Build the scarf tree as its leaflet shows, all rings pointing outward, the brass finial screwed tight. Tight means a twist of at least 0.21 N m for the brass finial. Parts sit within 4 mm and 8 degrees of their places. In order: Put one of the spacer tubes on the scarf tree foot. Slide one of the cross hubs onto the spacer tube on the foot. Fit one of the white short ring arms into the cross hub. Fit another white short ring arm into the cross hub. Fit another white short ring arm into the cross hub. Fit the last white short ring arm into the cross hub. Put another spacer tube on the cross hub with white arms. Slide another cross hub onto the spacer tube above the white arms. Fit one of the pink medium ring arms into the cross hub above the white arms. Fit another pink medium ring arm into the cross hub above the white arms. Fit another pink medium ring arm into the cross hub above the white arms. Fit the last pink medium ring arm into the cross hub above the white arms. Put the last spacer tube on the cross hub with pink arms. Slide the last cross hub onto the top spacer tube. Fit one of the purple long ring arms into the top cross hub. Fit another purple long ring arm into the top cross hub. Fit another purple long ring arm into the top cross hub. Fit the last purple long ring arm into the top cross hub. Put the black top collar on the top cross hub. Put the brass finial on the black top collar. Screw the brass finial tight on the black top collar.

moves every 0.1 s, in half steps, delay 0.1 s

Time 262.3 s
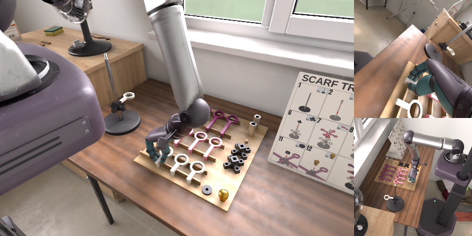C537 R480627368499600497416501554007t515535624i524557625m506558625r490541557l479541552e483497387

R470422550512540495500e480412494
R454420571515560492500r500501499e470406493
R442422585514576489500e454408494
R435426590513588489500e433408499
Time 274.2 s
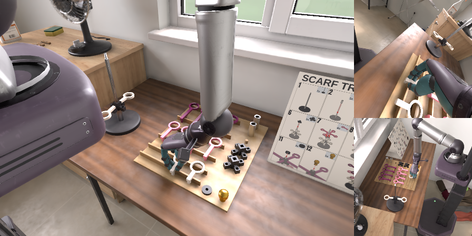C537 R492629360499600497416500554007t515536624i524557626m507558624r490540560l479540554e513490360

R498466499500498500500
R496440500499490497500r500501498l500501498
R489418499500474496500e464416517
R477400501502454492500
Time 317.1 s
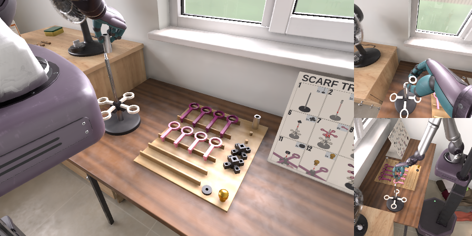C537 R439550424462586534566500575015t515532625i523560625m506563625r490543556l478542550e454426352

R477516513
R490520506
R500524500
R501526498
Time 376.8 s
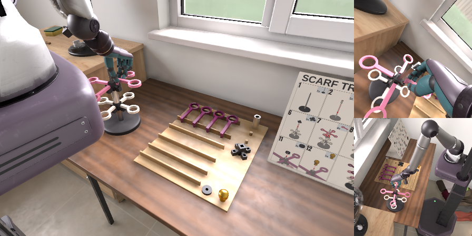C537 R444585424496600501543501590007t515534624i524556625m506557625r490543556l478542551e432448378

hold
hold
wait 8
R503498495502506496500
R504500493503510495500
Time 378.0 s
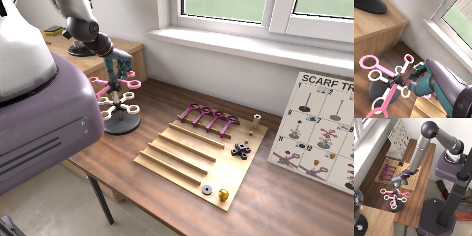C537 R443586425496600501543501590007t515534624i524556625m506557625r490543556l478542551e432449379

R502502492
R501502494501506498500
R503504495
R502504496
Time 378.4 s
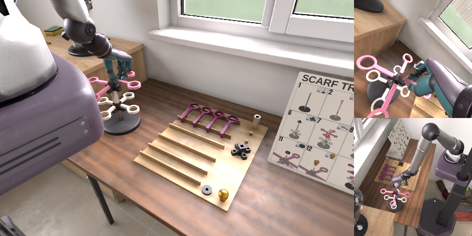C537 R444586424498600502547499588007t515534624i524556625m506557625r490543556l478542551e428449378

R500508496
R499512497
R499514497
R501516498
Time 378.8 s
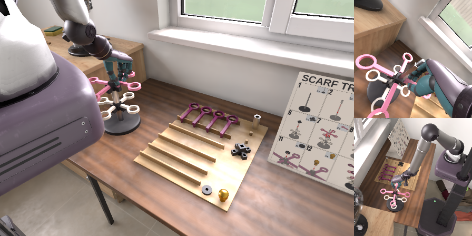C537 R444588424498600502548499588007t515534624i524556625m506557625r490543556l478542551e428451379

R501514498
R499514497
R499510497
hold
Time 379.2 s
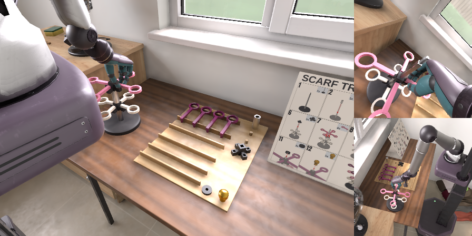C537 R444591424498600502548499588007t515534624i524556625m506557625r490543556l478542551e429453381

hold
hold
Rt501508498i499496499m500496499
R500496496t499500500i500499500m500499500
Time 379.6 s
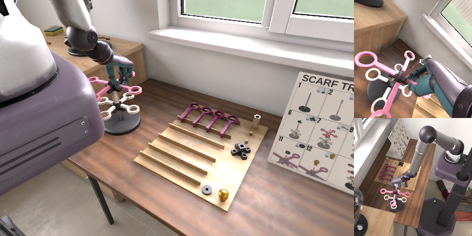C537 R444591424498600502548499588007t515534624i524556625m506557625r490543556l478542551e429454382

Rt500498500i500502500m500502500
R500494496t500496500i500504500m500504500
Rt500490500i500513500m500512500r500499502l500499501
R501492498t501486500i500516500m500514500r500497503l501497503
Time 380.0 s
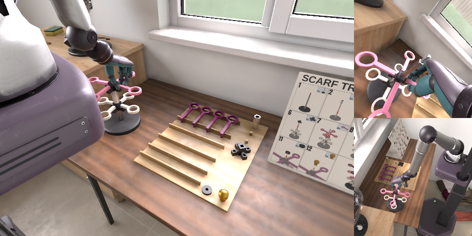C537 R444591424498600502548499588012t514532624i524558625m507559625r490543556l478542551e429453382

R505476496t501491500i500512500r500499505l501498505
R513458493r500499503
R545444487501504503500r500501505
R581444483500510504500r500499505l500501503
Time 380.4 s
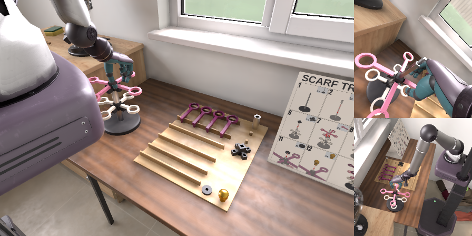C537 R445588424498600502548499588037t515520624i524573626m507572625r490541560l479539555e429451380

R624466479500520509500r500499505
R649490478503528513500l500500502
R664514479503534515500l500500501
R668526481507538517500
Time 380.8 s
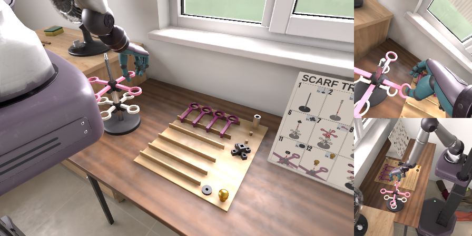C537 R461581421494600503556501583037t515520624i524573626m507573625r490540566l478540558e444444376

R664534479510542516500l500500501
R663540476513544518500
R660546477517548515500
R660552477519552516500l501499501
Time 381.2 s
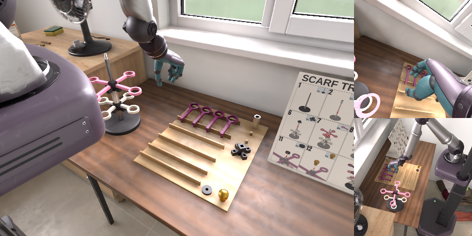C537 R489587418486599510573504568037t515520624i524573626m507573625r490540566l478540559e470450374

R658556478522554514500
R656558477525556513500
R656556477525558508500
R656552477524560506500
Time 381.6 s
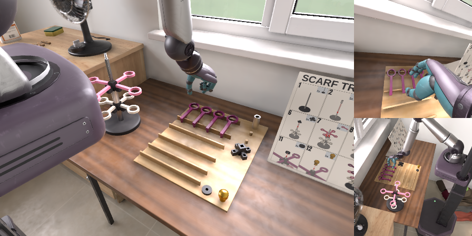C537 R516596416482595526590505543037t515520624i524573626m507573625r490540566l479539560e493461368

R657548480523562503500
R655542483523564499500
R655532488521566495500
R648526493517564493500
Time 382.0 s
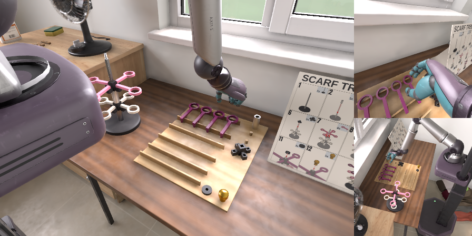C537 R543605413492590544599504509037t515520624i524573626m507573625r490540566l479539560e506475363

R623536496513556493500
R593550499508544493500
R556558500505528494500
R529552501e484570530
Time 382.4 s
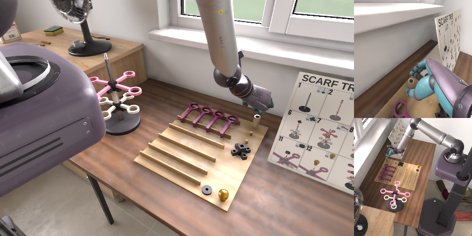C537 R566611412511585551597502476037t515520624i524573626m507573625r490540566l479539560e506487368

R509536500499506497500e488544519
Re491524513
hold
hold
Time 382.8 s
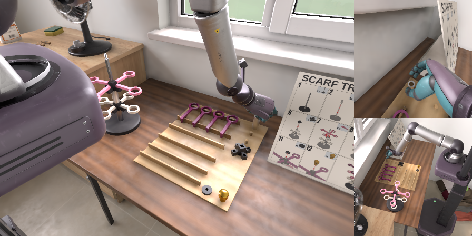C537 R570618413516585550595500470037t515520624i524573626m507573625r490540566l479539560e505496371

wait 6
R498498499
hold
hold
hold
R499514497
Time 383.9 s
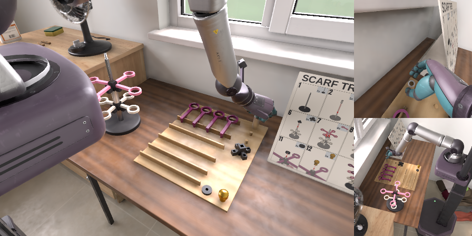C537 R570618413516585550595500469037t515520624i524573626m507573625r490540566l479539560e504496371

R502532496
R502544496
R501542498
R499526497
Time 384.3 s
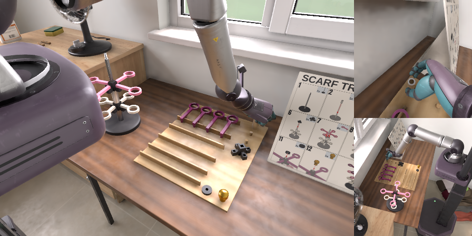C537 R570623413516585550595500469037t515520624i524573626m507573625r490540566l479539560e505500371

hold
hold
R499500497
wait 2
Rt500505500i500494500m500495500
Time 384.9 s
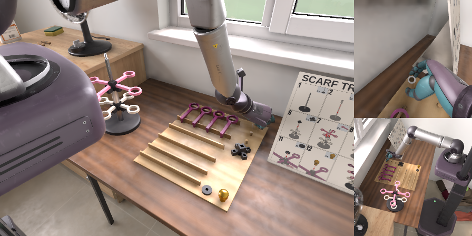C537 R570626413516585550595500469037t515520624i524573626m507573625r490540566l479539560e505504371

hold
Rt500505500i500494500m500495500
Rt500504500i500494500m500495500
Rt500504500i500494500m500495500
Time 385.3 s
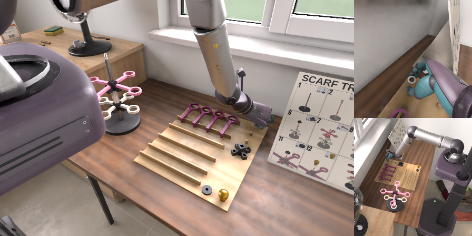C537 R570626413516585550595500469027t515525624i524567626m507568625r490540566l479539560e505504371

Rt499504500i500494500m500495500
Rt499505500i500494500m500495500
Rt499500500i500494500m500499500
Rt501505499i500497499m500498499l500500499
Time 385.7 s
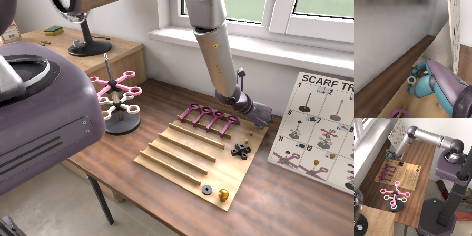C537 R570626413516585550595500469019t515528625i524561626m507563626r490540566l479539560e505504371

Rt501510497i499496498m499496498r500500497l500500498
Rt502515495i499496497m499494497l501500497
Rt501512497i499496498m500495498r500500497
Ri499495498m500494498r500500497l501501497
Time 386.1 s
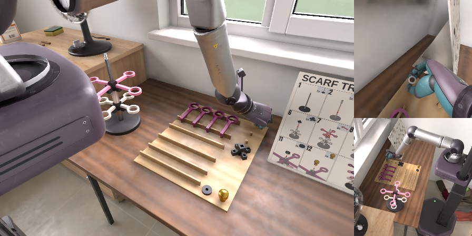C537 R570626412516585550595500469016t516530624i524560625m506563625r490540564l479539558e505504371

Ri499494499r500500497
Rt500511497r500500497l500500498
Rr500500497l500500498
hold
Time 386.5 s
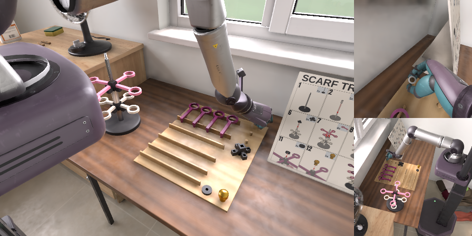C537 R570626413516585550595500469016t516530624i524559626m506563625r490540560l479539554e505504371

Rr500501497l500501498
R498486499
R498464499
R482440500501496498500r499501499l500501499
R453424500499488497500
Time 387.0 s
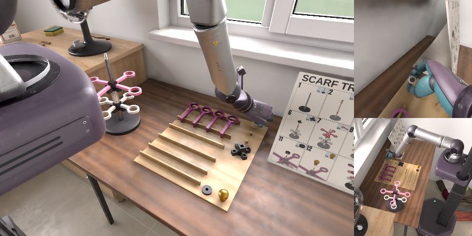C537 R570623413516585550595500469016t516530624i524559626m506563625r490541557l479540552e505502371

R413420502497476496500
R380420505497468496500t500512497m500493498r500501499l500501499
R359422508498462495500t500513497
R350422510498458495500r500502499
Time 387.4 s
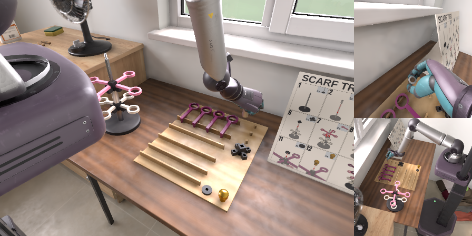C537 R556610413512585551598497482016t516530624i524559626m506563625r490542557l478542551e503487371

R348422511499456497500m500493497
R350420512499456497500
R350420512498456499500
R350418512498456499500
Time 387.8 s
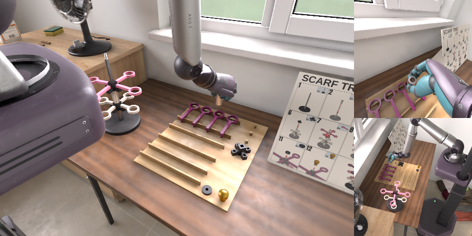C537 R530597415501586551600495507015t516530625i524559626m507562625r490543556l478542551e498471370

R350418515499456502500
R350416515499456502500
R352416516498456504500
R355416515498456504500
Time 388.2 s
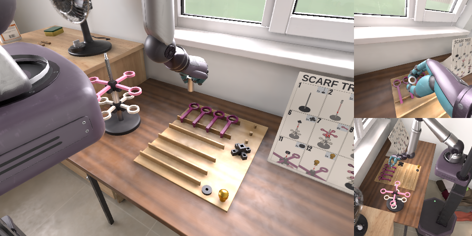C537 R504583418488586549595495532015t516530625i524559626m507562625r490543556l478542551e489457368

R358418514497458505500
R362420514498460504500
R365422513498462504500
R370426512498464504500
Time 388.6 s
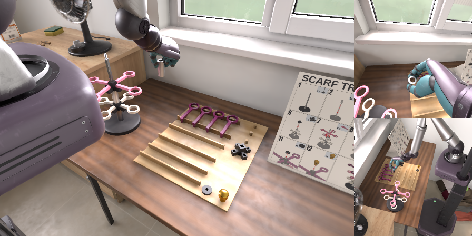C537 R480569421476587543585497553015t516530625i524559626m507562625r490543556l478542551e478443364

R376432508498468504500
R384436507500472504500
R390440504500476504500
R395446502502478505500
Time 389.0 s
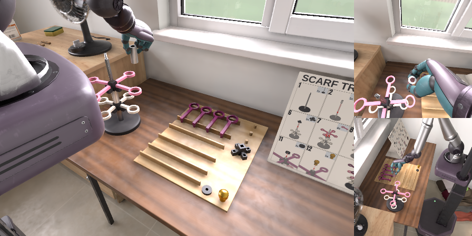C537 R458558423467587537573499568015t516530625i524559626m507562625r490543556l478542551e467433357

R409454498503484504500
R426466495503490504500
R449476494
R471488494502498501500
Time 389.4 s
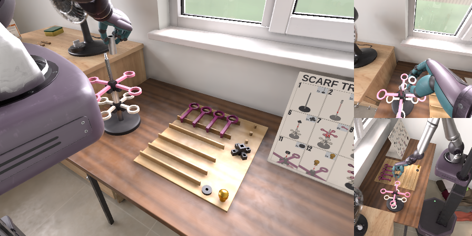C537 R443551423462586535567500574015t516530625i524559626m507562625r490543556l478542551e459427352

hold
R499498497
hold
hold
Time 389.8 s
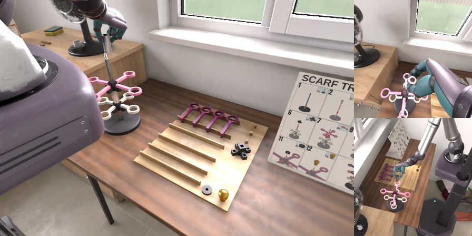C537 R441550423461585535567500574016t516530625i524559626m507562625r490543556l478542551e456426351

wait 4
R486498509497500496500
R475500518493500492500
R467502525492500489500
R467508524492500489500
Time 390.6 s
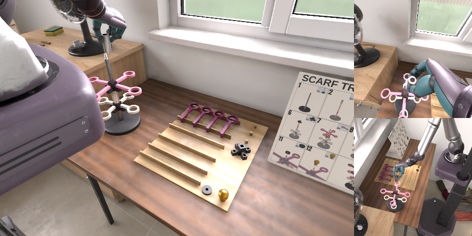C537 R440550424463586534567500574015t516530625i524559626m507562625r490543556l478542551e454426352

R479516514495500493500
R491520504
R500524500e493516523
R501524498e499518524
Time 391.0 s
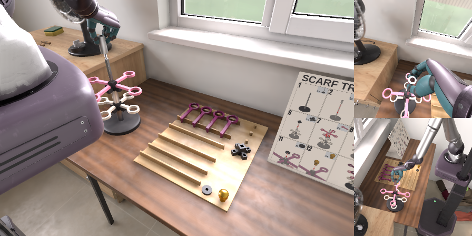C537 R435553428467589530567499575015t516530625i524559626m507562625r490543556l478542551e448428356

R501524498
R499526497
R500532496
R500544496
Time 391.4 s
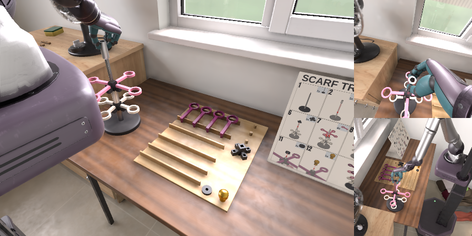C537 R436557428467589530567499575015t516530625i524559626m507562625r490543556l478542551e448431360

R500566496
R502586496
R501588498
R501576498
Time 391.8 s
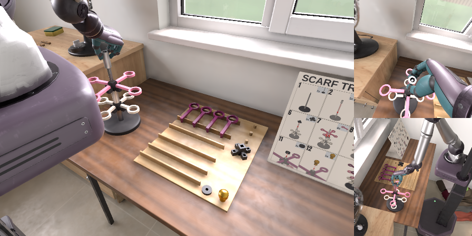C537 R436567428467590530567499575015t516530625i524559626m507562625r490543556l478542551e450438369

R500554496
R500534496
R500516496
hold
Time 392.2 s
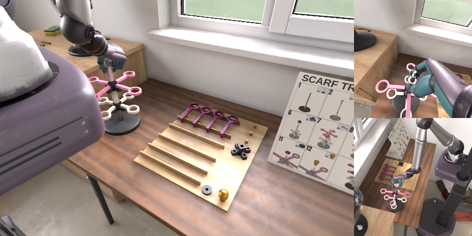C537 R436578428467589530567499575015t516530625i524559626m507562625r490543556l478542551e453448378

hold
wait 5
Rt500507498i499497499m500496498
R502496496t501500500i500499500m500499500
Rt500498500i500502500m500502500
